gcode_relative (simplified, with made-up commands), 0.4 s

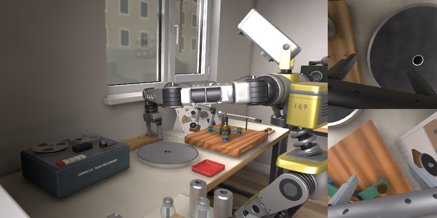R 479 1 833, 4 19 -98, 98 -17 0, 110. L 532 316 809, -2 -14 -99, -99 16 0, 110. Base. Camera -435 1052 1172, 76 -62 -19, -63 -77 1

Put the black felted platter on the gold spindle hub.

M100 (base) 0.2 0.0 1.3
